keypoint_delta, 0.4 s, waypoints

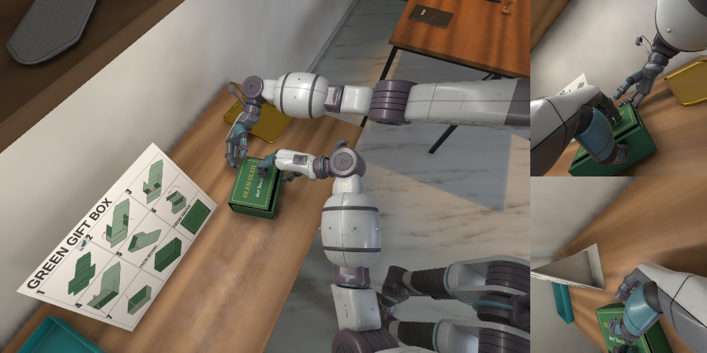R -115 747 498, 9 0 -100, -55 83 -5, 41, tips 22 27 153, 30 88 154, 6 88 155. L 9 756 443, -41 91 10, 88 43 -20, 52, tips 21 -22 153, 30 -94 155, 6 -93 154. Base. Camera 830, -3 87 50, 100 3 0

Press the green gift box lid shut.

R500501500498503500503496500t500500500i500500500m500499500 L516506493476493504494492498t500494500i500506500m500505500 B500500500
